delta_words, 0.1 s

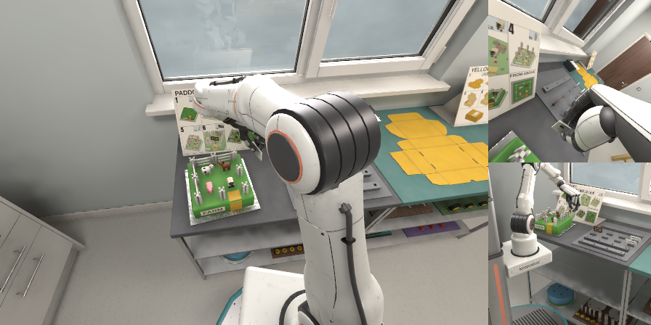R 49 570 568, 13 99 -7, 90 -9 42, 0, tips 22 54 176, 34 74 178, 9 74 178, -14 61 80, -31 59 72. Base. Camera 744, 0 76 65, 100 0 0

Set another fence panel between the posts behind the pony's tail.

R left 45 up 6 near 8 tipnear 2 cw 7t501509497i499496498m500496498r500500500l501500500 B500500500
